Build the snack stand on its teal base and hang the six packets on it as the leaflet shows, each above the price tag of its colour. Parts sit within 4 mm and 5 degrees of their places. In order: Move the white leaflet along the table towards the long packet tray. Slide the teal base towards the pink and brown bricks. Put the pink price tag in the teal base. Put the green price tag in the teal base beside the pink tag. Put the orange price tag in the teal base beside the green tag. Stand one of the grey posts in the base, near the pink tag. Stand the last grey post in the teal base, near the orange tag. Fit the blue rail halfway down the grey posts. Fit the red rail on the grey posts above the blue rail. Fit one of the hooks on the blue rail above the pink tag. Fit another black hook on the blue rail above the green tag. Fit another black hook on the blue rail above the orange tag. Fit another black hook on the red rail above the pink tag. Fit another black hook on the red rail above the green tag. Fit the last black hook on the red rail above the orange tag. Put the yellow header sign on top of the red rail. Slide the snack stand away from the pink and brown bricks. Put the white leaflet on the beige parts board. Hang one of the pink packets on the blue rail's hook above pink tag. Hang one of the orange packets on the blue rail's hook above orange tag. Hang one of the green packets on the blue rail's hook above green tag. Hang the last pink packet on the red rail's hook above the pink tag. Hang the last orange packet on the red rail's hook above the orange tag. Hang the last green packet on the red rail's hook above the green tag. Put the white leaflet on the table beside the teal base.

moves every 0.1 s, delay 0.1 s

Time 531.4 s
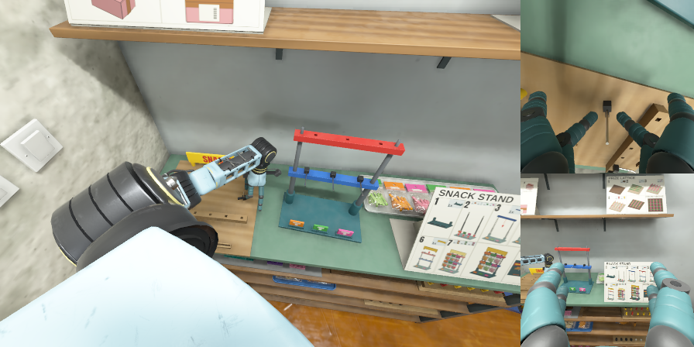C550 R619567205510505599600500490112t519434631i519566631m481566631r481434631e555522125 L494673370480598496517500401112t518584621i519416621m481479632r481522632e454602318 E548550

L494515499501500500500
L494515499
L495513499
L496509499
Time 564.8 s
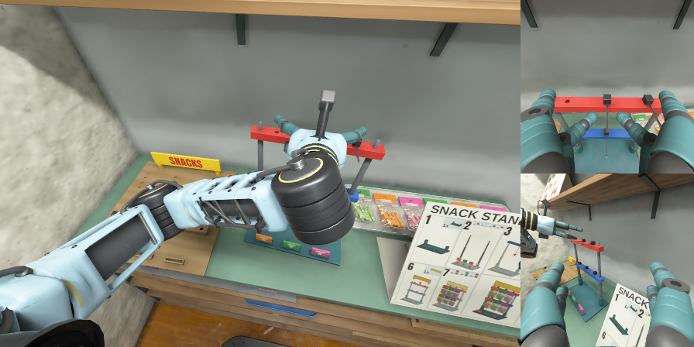C548 R609568281446505584584500554112t519434631i519566631m481566631r481434631e607523178 L530561329524534591597499475112t519575627i519425627m481478632r481521632e457584301 E510548

Le521536469
L499500499501500500500e522535464
Le524532460
Le520524465
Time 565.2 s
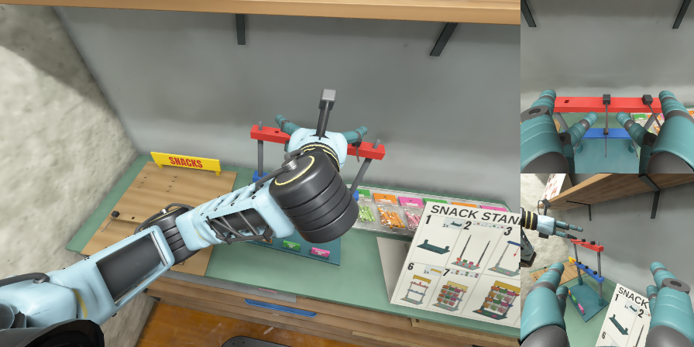C548 R609568281446505584584500554112t519434631i519566631m481566631r481434631e607523178 L530560329524535591597499474112t519575627i519425627m481478632r481521632e463595292 E510548

hold
hold
hold
L484500499497505500500
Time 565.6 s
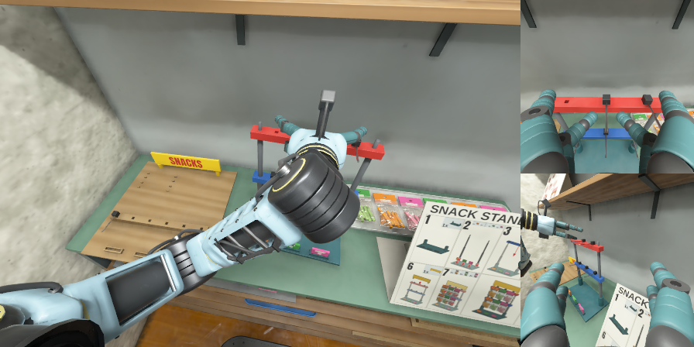C548 R608568281446505584584500554112t519434631i519566631m481566631r481434631e607523179 L530561329524534591597499474112t519575627i519425627m481478632r481521632e468601283 E510548

L467501500492510501500
L447502501486517503500
L434503502483522504500
L433503501483523503500e479506501
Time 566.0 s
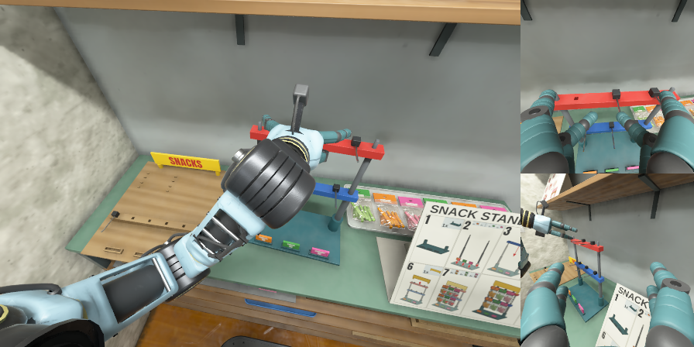C548 R608568281446505584584500554112t519434631i519566631m481566631r481434631e607523178 L520561329534542584593498464112t519575627i519425627m481478632r481521632e463604282 E510548

L438504501485521503500e454495518
L442506501486519503500e433488524
L436510501486518502500e419489513
L428516501486517500500e417494493
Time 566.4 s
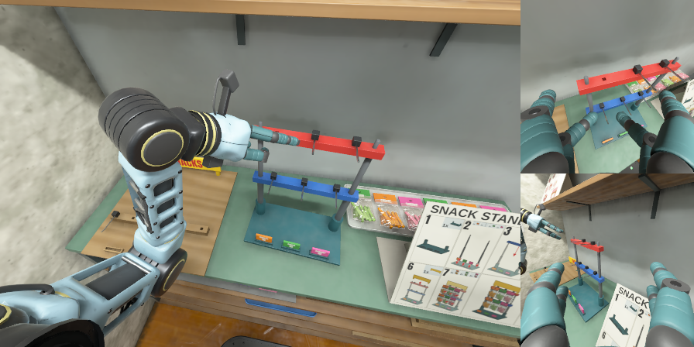C548 R609568281446505584584500554112t519434631i519566631m481566631r481434631e607523178 L499564329552558562580492441112t519575627i519425627m481478632r481521632e448604285 E510548

L425524500488514498500e417500469
L427530499491509495500e422503448
L432538499495503493500e435507429
L436543499498499491500e464513423
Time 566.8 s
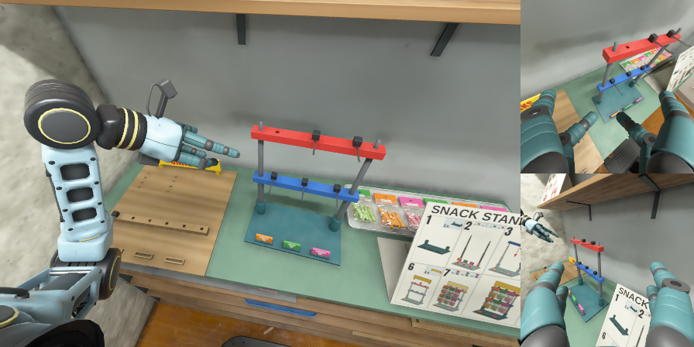C548 R609568281446505584584500554112t519434631i519566631m481566631r481434631e608523178 L474572329563564543568480429112t519575627i519425627m481478632r481521632e419604276 E510548

L439547499500496490500e493519427
L440550500501494490500
L440551500501492491500
L439551500502491493500
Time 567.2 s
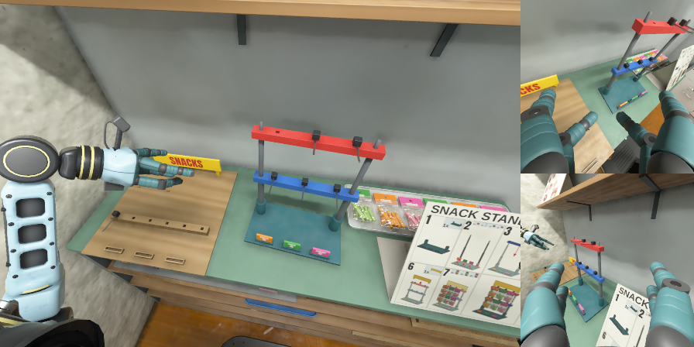C548 R609568281446505584584500554112t519434631i519566631m481566631r481434631e608523179 L452588329570556544566471431112t519575627i519425627m481478632r481521632e413610250 E510548

L438550499503489496500
L438549499504487499500
L438548498505484502500
L438547498507481505500
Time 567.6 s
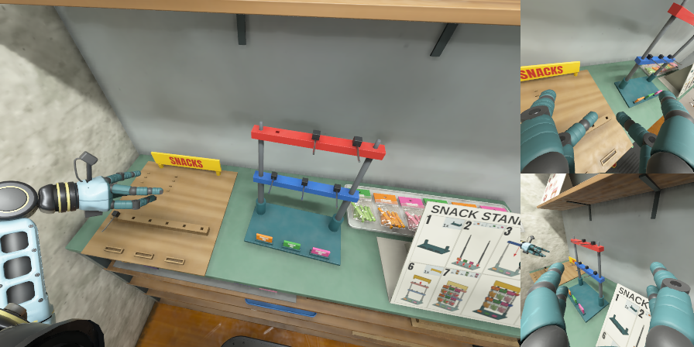C548 R609568281446505584584500554112t519434631i519566631m481566631r481434631e608523179 L430605329568549555572469438112t519575627i519425627m481478632r481521632e419613236 E510548

L437546499508479508500
L437545499508477510500
L437545499508476512500
L438545499509476512500
